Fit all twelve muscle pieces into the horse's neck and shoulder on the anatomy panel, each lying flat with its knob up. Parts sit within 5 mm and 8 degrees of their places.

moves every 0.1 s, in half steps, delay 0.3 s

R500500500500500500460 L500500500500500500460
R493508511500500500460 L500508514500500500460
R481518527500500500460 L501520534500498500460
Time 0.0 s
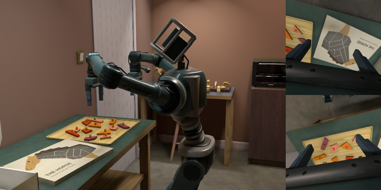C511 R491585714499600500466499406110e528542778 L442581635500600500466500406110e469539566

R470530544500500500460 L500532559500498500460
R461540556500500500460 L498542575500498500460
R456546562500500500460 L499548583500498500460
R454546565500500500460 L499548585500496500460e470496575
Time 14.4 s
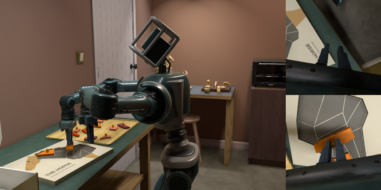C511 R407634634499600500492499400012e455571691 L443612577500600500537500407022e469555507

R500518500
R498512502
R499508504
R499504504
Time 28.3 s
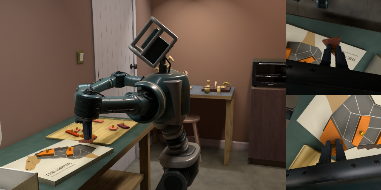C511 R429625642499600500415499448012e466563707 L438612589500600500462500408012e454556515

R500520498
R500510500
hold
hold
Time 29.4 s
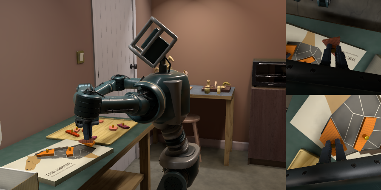C511 R429632642499600500415499448012e466568707 L438612589500600500462500408012e454556515

R502522500
R502516500
R502512502
R504508501
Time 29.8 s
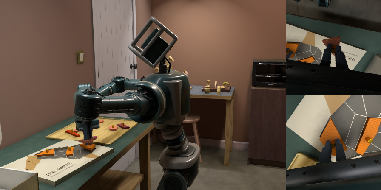C511 R429637642499600499414499448012e466571707 L438612589500600500462500408012e454556515

R504504501
R502502500
R502504500
hold
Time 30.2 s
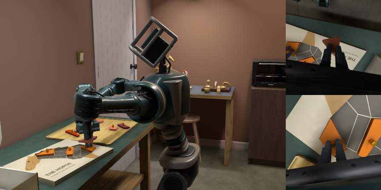C511 R429641642499600499414499448012e466573707 L438612589500600500462500408012e454556515

hold
R502504500500500500510
hold
hold
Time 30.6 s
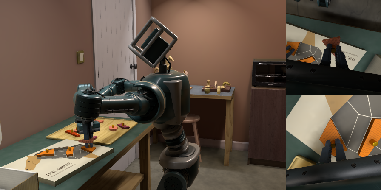C511 R429641642498600499414498448012e466573707 L438612589500600500462500408012e454556515

hold
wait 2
R500474500 L483506520
R503450506e501468510 L464512545
R518440528500504500500e510460531 L448518565
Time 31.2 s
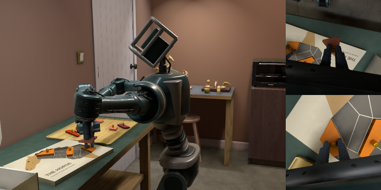C511 R430642642498600499414498448022e466573707 L438612589500600500462500408012e454556515

R535444552500506498500e524462559 L440520577
R549456568500506498500 L434522581500500502500
R556472575500506498500 L432522584
R559480577500508500500 L432522584e451494587
